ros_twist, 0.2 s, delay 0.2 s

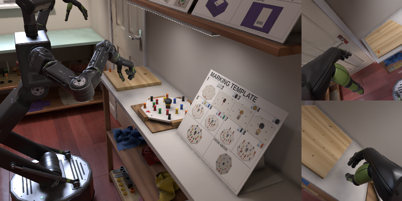R 451 -255 90, 8 1 -100, 99 13 8, 22, tips 15 28 125, 24 65 125, 6 66 126, -10 40 66, -21 39 59. L 287 175 343, 0 0 -100, -100 0 0, 96, tips 15 12 123, 21 -106 124, 4 -106 125, -13 -107 122, -28 -104 102. Base. Camera -25 -1737 685, 35 84 -42, 92 -38 0

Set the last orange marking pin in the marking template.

right_twist: {linear: {x: -0.004, y: 0.231, z: -0.005}, angular: {x: -0.02, y: 0.01, z: 0.52}}
right_gripper: {position: 0.022}
right_thumb: {thumb_x: 0.000, thumb_y: 0.000, thumb_z: 0.000}
right_index: {index_x: 0.000, index_y: 0.000, index_z: 0.000}
right_middle: {middle_x: 0.000, middle_y: 0.000, middle_z: 0.000}
right_ring: {ring_x: 0.000, ring_y: 0.000, ring_z: 0.000}
right_little: {little_x: 0.000, little_y: 0.000, little_z: 0.000}
left_twist: {linear: {x: 0.000, y: 0.000, z: 0.000}, angular: {x: 0.00, y: 0.00, z: 0.00}}
left_gripper: {position: 0.096}
left_thumb: {thumb_x: 0.000, thumb_y: 0.000, thumb_z: 0.000}
left_index: {index_x: 0.000, index_y: 0.000, index_z: 0.000}
left_middle: {middle_x: 0.000, middle_y: 0.000, middle_z: 0.000}
left_ring: {ring_x: 0.000, ring_y: 0.000, ring_z: 0.000}
left_little: {little_x: 0.000, little_y: 0.000, little_z: 0.000}
cmd_vel: {linear: {x: 0.000, y: 0.000}, angular: {z: 0.00}}
